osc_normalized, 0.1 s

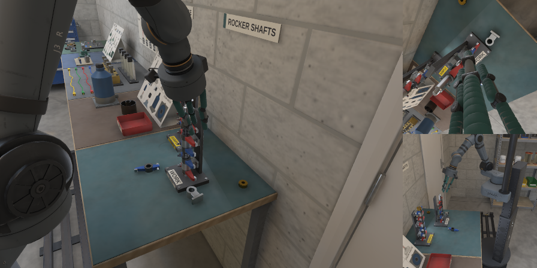R 407 357 273, 19 35 -92, 38 -89 -26, 30. Base. Camera 428 -250 608, -1 86 -51, 100 3 3

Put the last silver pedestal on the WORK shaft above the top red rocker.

[0.004, -0.024, -0.074, 0.031, 0.094, -0.203, 0.54, 0.000, 0.000, 0.000]
